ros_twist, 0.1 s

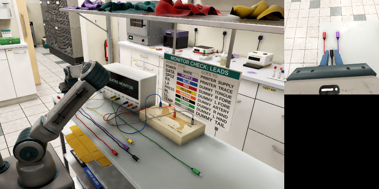R 352 402 902, -4 57 -82, 100 7 0, 19. Base. Camera -20 -827 1437, 56 72 -40, 79 -61 1

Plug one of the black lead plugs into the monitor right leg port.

twist: {linear: {x: 0.001, y: 0.000, z: -0.034}, angular: {x: 0.06, y: 0.07, z: -0.10}}
gripper: {position: 0.019}
cmd_vel: {linear: {x: 0.000, y: 0.000}, angular: {z: 0.00}}
